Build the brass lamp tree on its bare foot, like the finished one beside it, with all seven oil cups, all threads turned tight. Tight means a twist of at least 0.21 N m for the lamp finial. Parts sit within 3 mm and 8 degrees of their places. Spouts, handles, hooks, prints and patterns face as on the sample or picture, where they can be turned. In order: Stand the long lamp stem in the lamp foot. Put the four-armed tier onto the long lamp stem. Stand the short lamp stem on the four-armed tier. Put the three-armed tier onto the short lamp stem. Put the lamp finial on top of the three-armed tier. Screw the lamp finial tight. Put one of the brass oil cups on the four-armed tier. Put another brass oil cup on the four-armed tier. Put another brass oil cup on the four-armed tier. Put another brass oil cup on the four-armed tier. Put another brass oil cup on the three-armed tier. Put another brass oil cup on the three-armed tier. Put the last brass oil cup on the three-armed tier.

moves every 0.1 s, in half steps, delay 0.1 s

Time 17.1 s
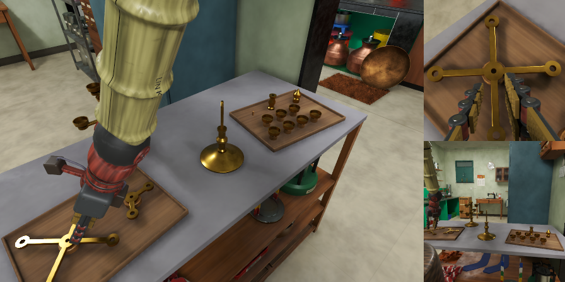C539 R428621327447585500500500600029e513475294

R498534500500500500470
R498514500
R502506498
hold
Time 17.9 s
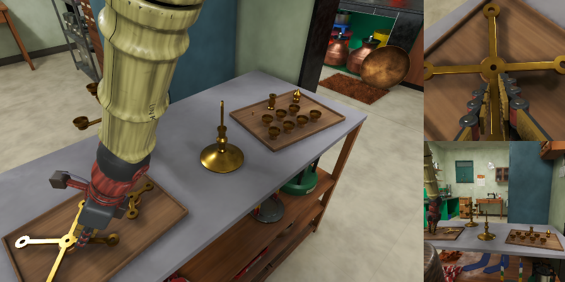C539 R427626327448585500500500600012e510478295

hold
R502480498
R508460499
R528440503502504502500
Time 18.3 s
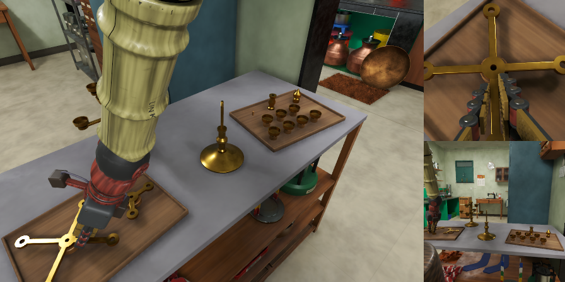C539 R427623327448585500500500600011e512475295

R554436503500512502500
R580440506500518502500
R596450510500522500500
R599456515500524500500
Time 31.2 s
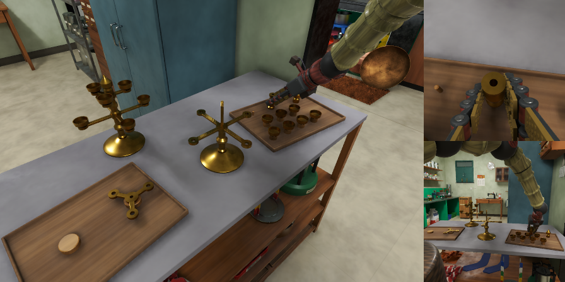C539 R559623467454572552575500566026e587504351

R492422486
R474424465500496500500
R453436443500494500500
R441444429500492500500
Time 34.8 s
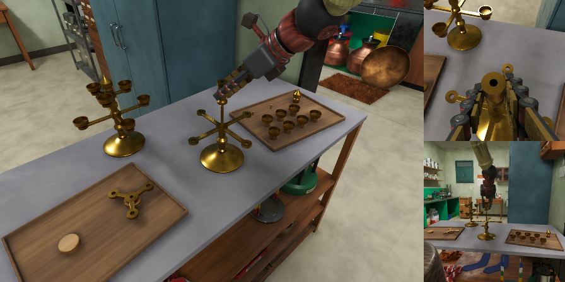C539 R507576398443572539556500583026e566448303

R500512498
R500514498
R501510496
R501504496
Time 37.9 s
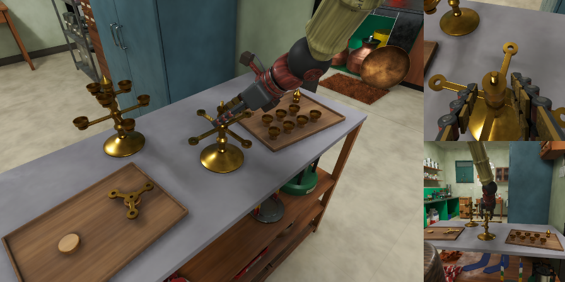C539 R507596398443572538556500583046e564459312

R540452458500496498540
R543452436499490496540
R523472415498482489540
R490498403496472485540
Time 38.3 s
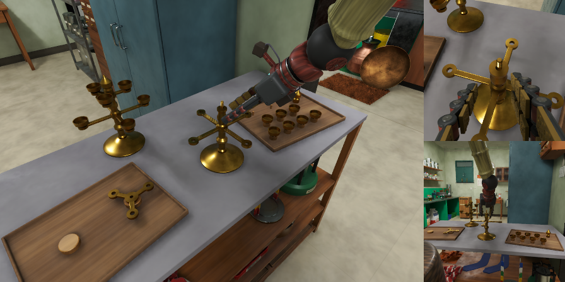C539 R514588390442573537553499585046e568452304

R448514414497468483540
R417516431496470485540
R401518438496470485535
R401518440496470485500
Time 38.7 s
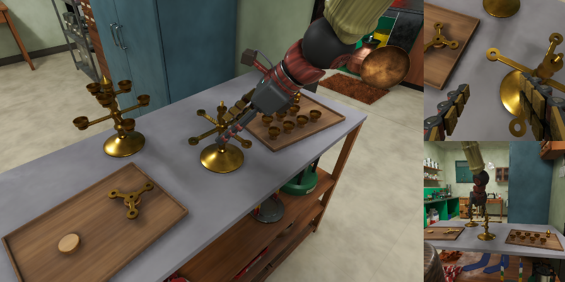C539 R506589373445580524535496594073e563448299

R404520445496470485500
R403526449496470487500
R402534459498470487500
R403540465498470487500
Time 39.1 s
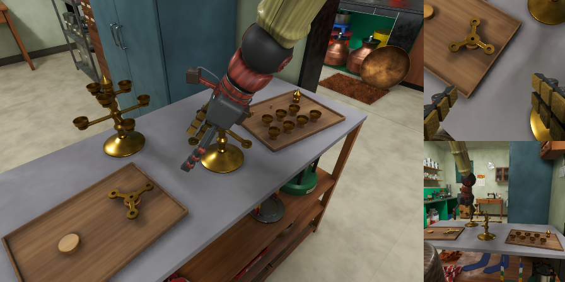C539 R484595361451586510513496599100e550450301

R404546471498470487500
R407550476496472487500
R410550480498472487500
R418546482498474489500
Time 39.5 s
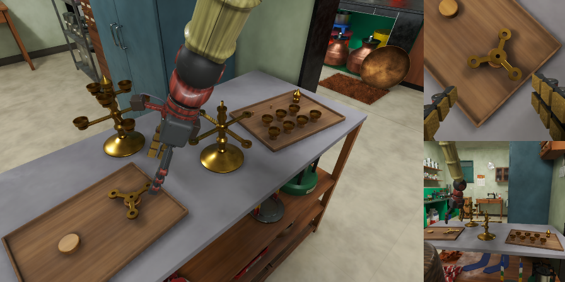C539 R461607354461592497487498599100e528462307

R438534485499480492500
R459520491499488496500
R483506495500494500500
hold
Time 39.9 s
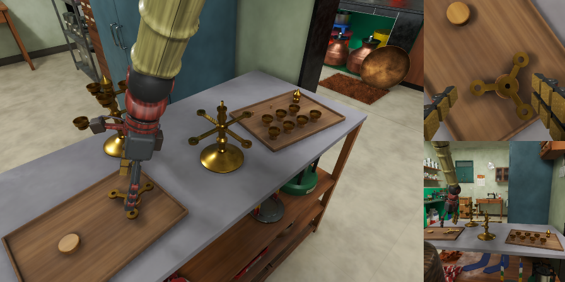C539 R448615351468594491474501597100e520470308

R502496498
hold
hold
hold
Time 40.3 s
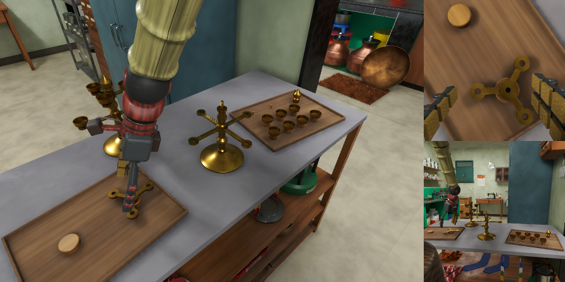C539 R448614351467594491474500597100e520470308

R506498501
R508498503
hold
hold
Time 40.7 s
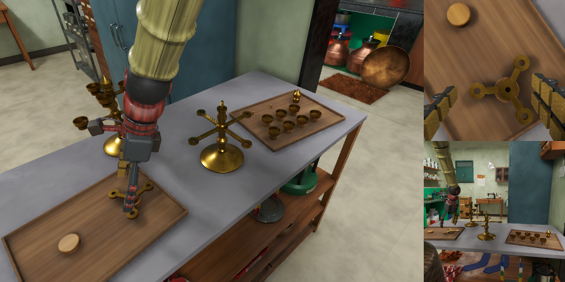C539 R448615352467594491474500597100e520470309

hold
R502510498
R502526498
R502542498
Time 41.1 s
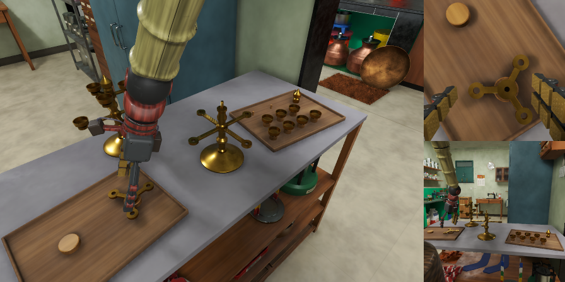C539 R448617352467594491474500597100e519472310

R502548500
R502544500
R502530500500500500460
R504514499500500500460
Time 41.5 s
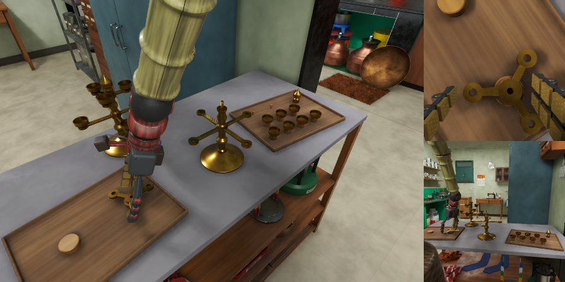C539 R448627352467594491474500597100e516478313

R504504499500500500460
hold
hold
R502496498500500502460
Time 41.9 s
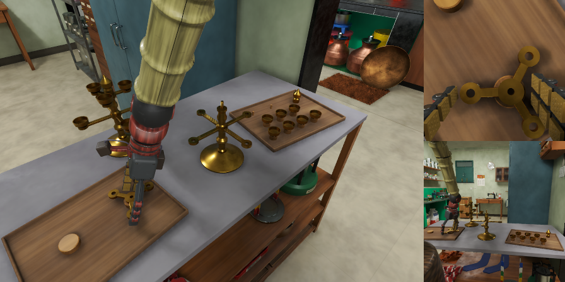C539 R448628352468594491474500597096e516479313

R502496498500500502460
R502496500500500500490
R502496500500500500490
R502496500500500500490
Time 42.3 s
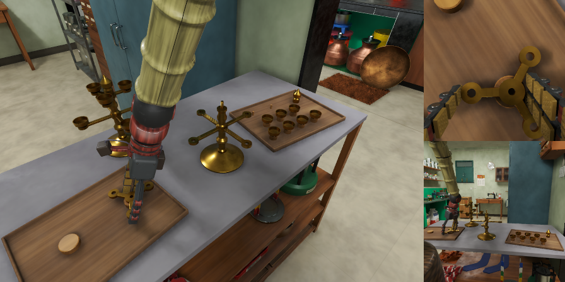C539 R448628352467594491474500597085e516479313

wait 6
R504496499
hold
hold
hold
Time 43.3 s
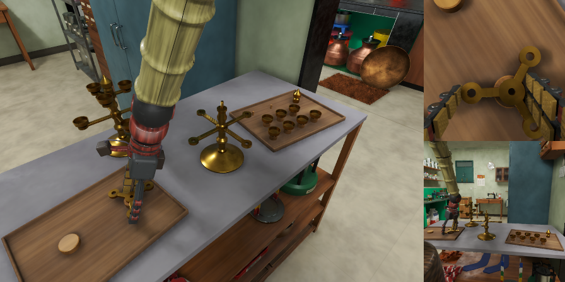C539 R448628352467594491474501596085e516479313

R502478498
R506458501
R518434511
R536424525500502500500
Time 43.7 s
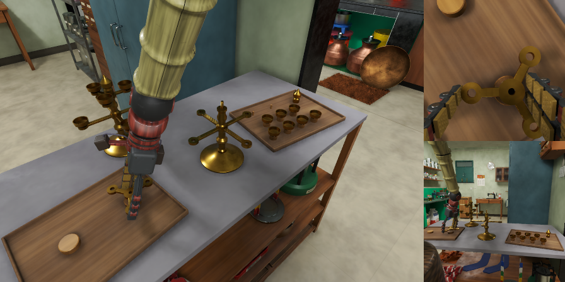C539 R449621352467594491474500597085e519474311

R552420539500504500500
R563424547500504500500
R568426550500504500500
R568426550500506500500
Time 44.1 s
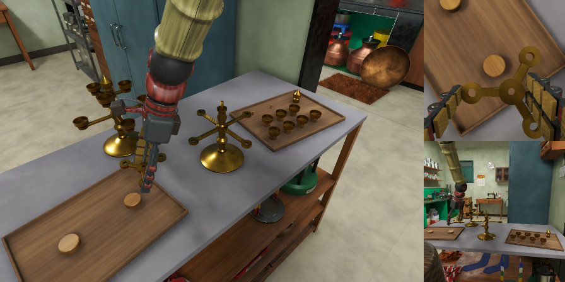C539 R460607360467594492476500597085e527466311

R570430551500506498500
R570432553500504498500
R572434555500504500500
R574436555500504500500
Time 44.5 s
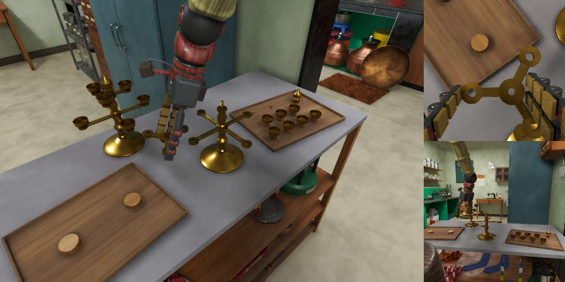C539 R476591373466594493481500598085e541456310

R576438556500506500500
R578444556
R576452556500504498500
R570462553500504498500
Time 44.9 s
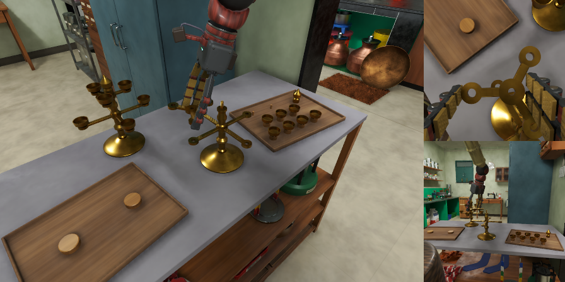C539 R492580385466594494484500599085e551453312

R554482542500504500500
R536502528
R518506513
R506502501502502498500
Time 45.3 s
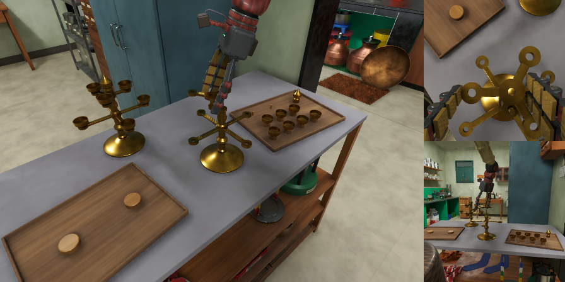C539 R501579393466594494486501599085e555454315

hold
R499494494
R500494498
R510498500500498500500
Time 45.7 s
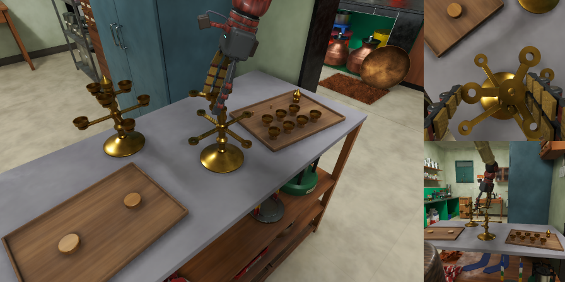C539 R501579392466594496487500599085e555453314

R522502502
R532504502
R532502502
R520504499
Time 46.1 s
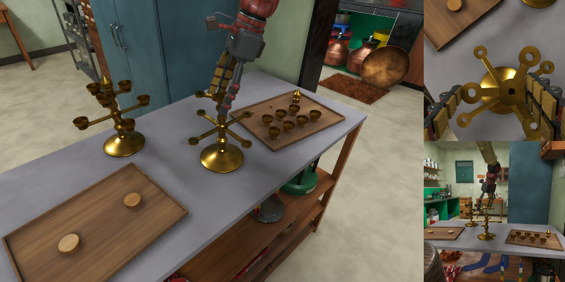C539 R506580393466594495486500599085e558454315

R509508497
R503510496
R500508498
R500502498
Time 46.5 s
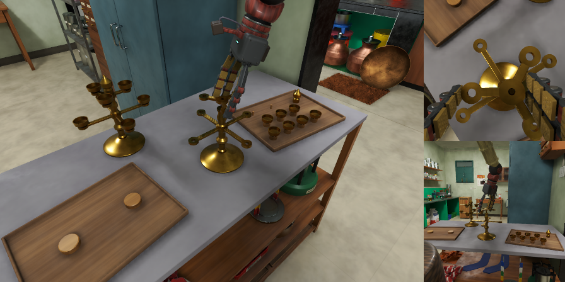C539 R507583393466594495486500599085e558455316

hold
hold
hold
hold
hold
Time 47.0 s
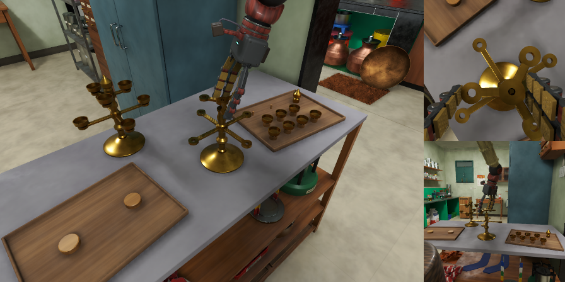C539 R507583393466594495486500599085e558455316

R499496496
R497496495
hold
R499496496
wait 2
R499504496
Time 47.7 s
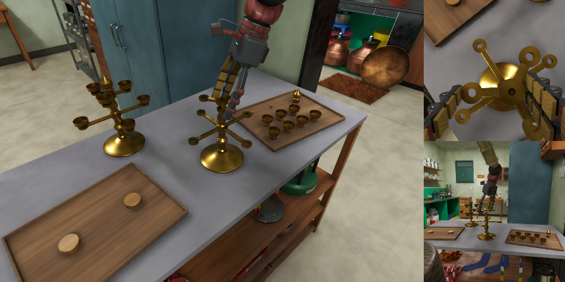C539 R507583393466594495486500599085e558455316

R499512496
R499514496
R499510496
R499504496
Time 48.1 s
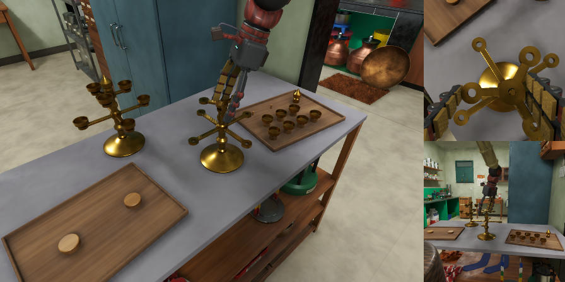C539 R507586393466594495486500599085e557456317

hold
R499504496
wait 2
R499502496
R501498494
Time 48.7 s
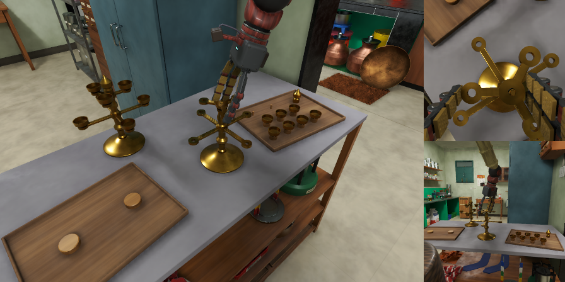C539 R507586393466594496486499599085e557456317

R501498492
R502500490
R501502492
R501504492
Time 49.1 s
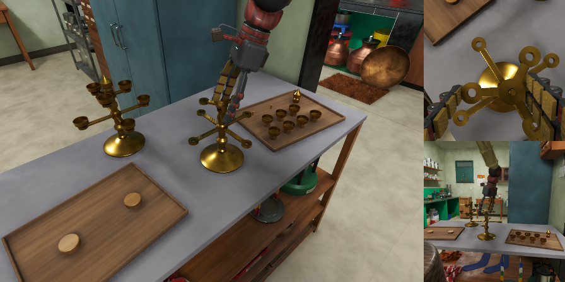C539 R507586393466594496486499599085e557455317

hold
hold
R499502496
R498498498
R496498499
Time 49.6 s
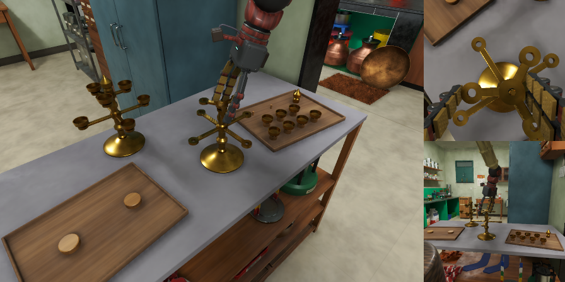C539 R507586393466594496486500599085e557456317

R496500501
R496502499
R496504497
hold
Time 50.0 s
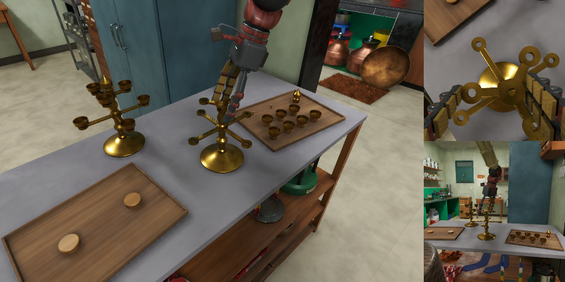C539 R507586393467594495486500599085e557456318

hold
R497502495
R497498493
R495498491
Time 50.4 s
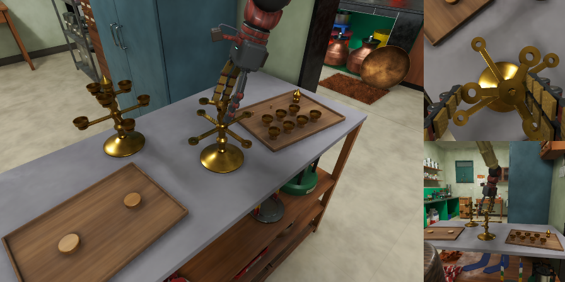C539 R507586393467594496486500599085e557456317

hold
R495502491
R497504493
hold
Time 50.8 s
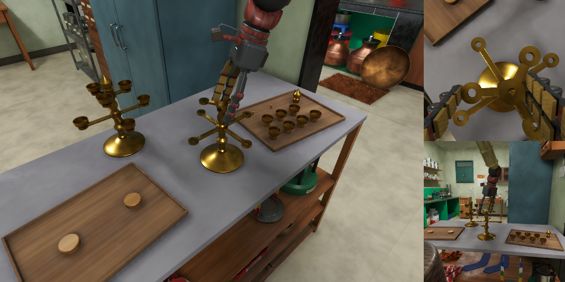C539 R507586393466594496486499599085e557456317

hold
R499500494
R501498496
R503498496
R505500497
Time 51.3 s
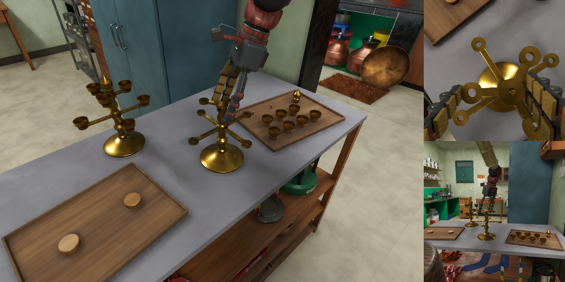C539 R507586393466594495486500599085e557456317

R503502496
R501504496
hold
hold
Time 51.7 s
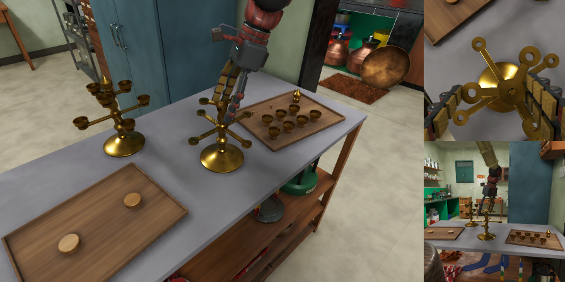C539 R507586393466594496486499599085e557456317

R499502496
R497498495
R495498493
R493500493
R495502495
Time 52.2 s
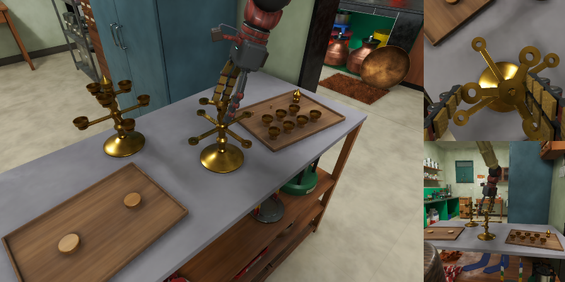C539 R507586393467594495486500599085e557456317

R497504495
hold
hold
R499502496
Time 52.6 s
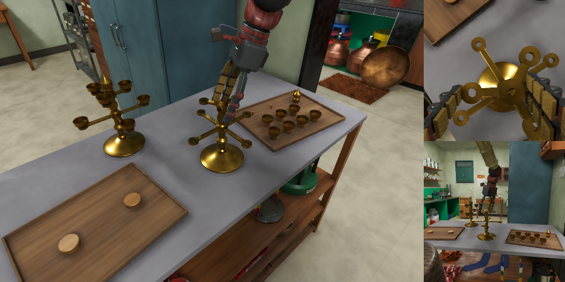C539 R507586393466594496486499599085e557456317

R501498496
R502498498
R504500499
R502502498
R501504496
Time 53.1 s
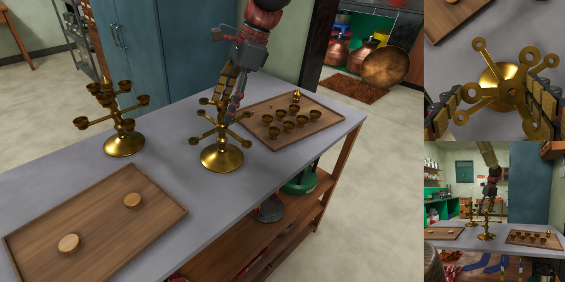C539 R507586393466594495486500599085e557456318

hold
hold
hold
hold
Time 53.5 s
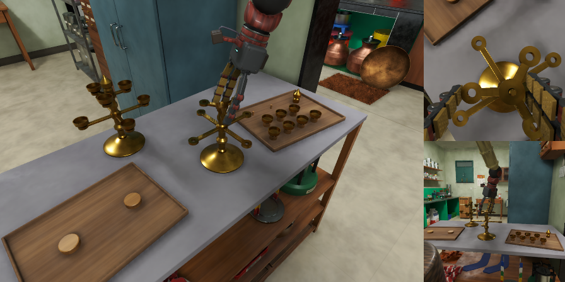C539 R507587393466594495486500599085e557456318

R500500498
R499504496
R499502496
hold
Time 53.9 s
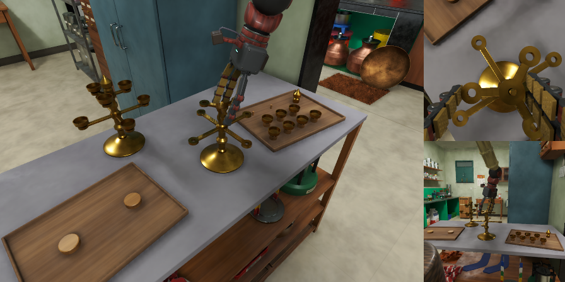C539 R507587393466594495486500599085e557457318

hold
R499500496500500500515
hold
hold
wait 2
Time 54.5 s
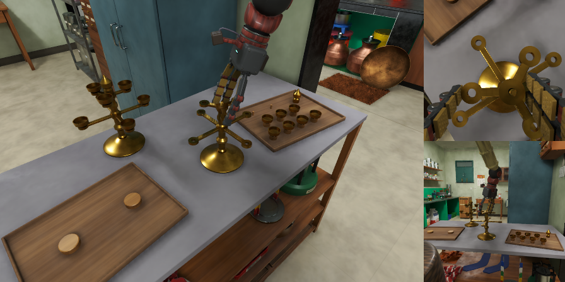C539 R507588393466594495486500599088e557457318

R500496498
hold
hold
hold
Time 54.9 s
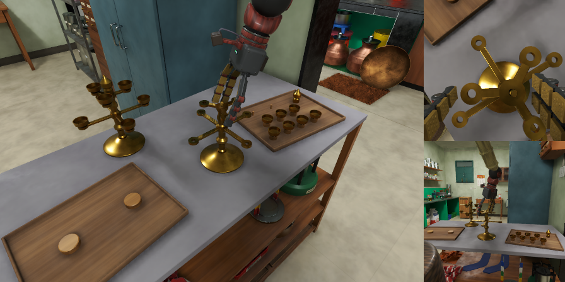C539 R507588393466594495486500599100e557457318

hold
R500480498
R504462501500500500460
R521448520502506502460
R542450540503514507460
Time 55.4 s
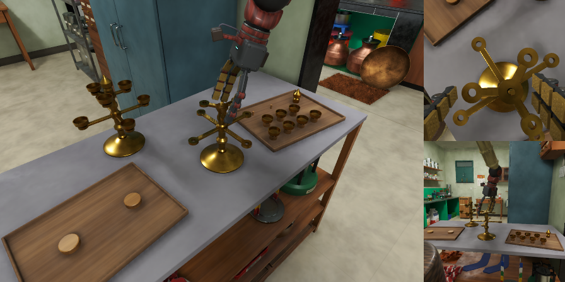C539 R508583394466594495486500599100e559454316

R561468559503522509500
R571490571503524509500
R574500578505526509460
R572498577507526509460
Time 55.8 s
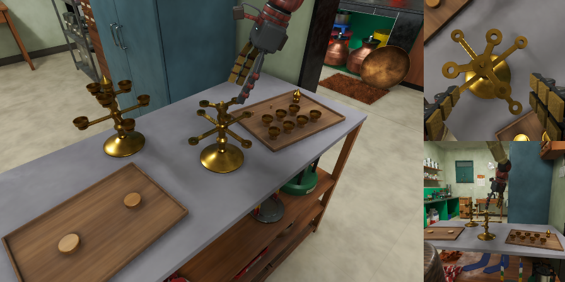C539 R521578408460592503502498600087e567456321

R573496573507526509465
R573496573507528509500
R574494576507528509500
R574496576505526509500
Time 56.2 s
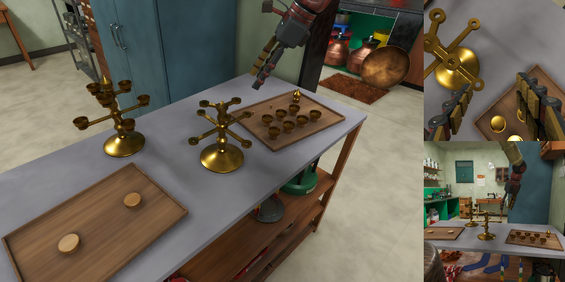C539 R537578425455588515523495597051e576461327

R574498576505526509500
R573502573507528509500
R573508573507528509500
R571516571507528509500
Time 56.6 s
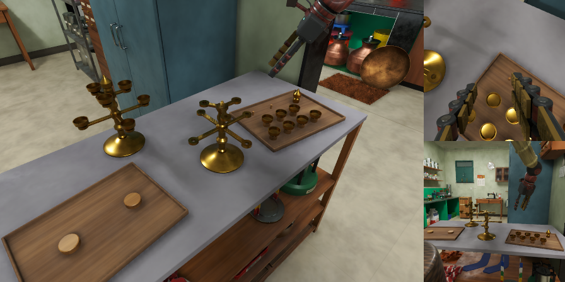C539 R553579442453584526541495591048e584469333

R569526571507530509500
R567536568507530509500
R564546566507530509500
R562554562507530509500
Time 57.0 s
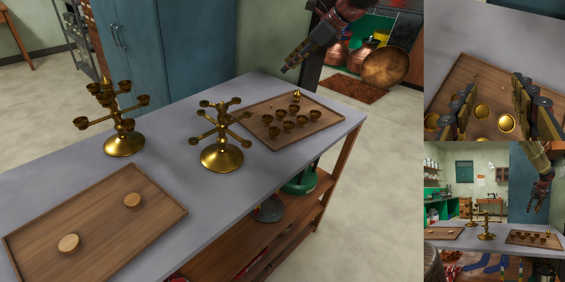C539 R568586458454580539560496580048e592480341

R557564557507528509500
R552570552507528509500
R547572547507528509500
R542568542507526507500
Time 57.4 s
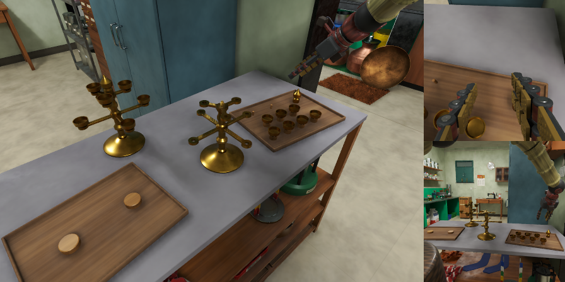C539 R580600471458575550575499566048e597495348

R531552530505518505500
R521534520504512503500
R509514508504508503500
hold
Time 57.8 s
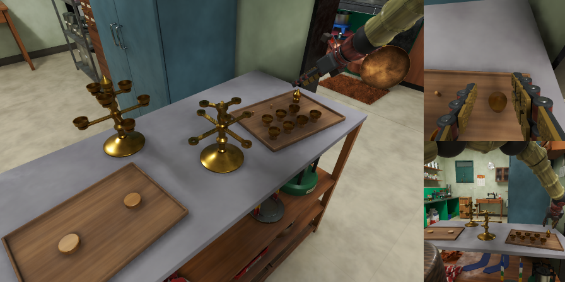C539 R587611478461573557583500556048e599504350

hold
hold
hold
R500498498
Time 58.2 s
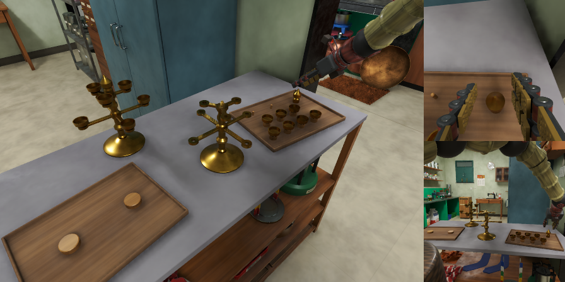C539 R587611478461572558583500555048e599504350

R500504498
R499516496
R497532495
R496546497
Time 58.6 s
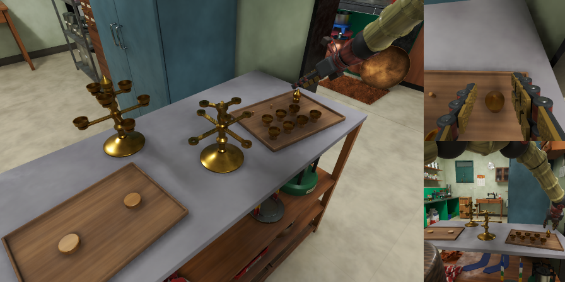C539 R587614478461572558583500555048e599507351

R498548498
R499536496
R501520496500500500460
R501506496500500500460
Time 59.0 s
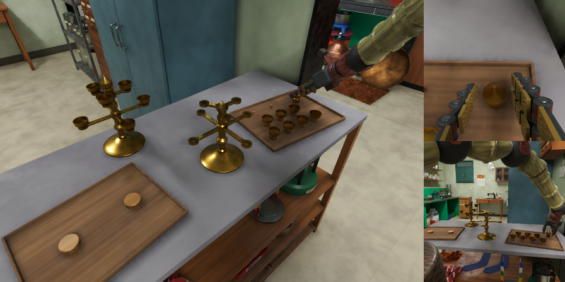C539 R586624478461572557583500556048e599513353

R501498496502500498460
hold
R499496496500500500500
R498494498500500500460
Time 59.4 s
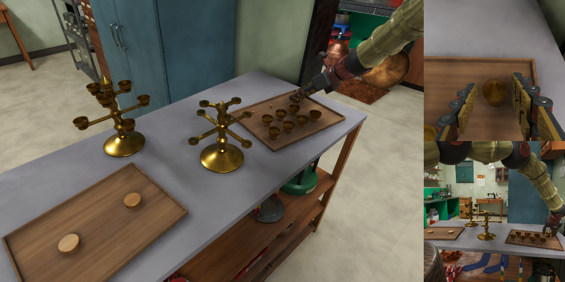C539 R586625478462572558583500556043e599514353

R501496496500500500460
R499496496
hold
hold
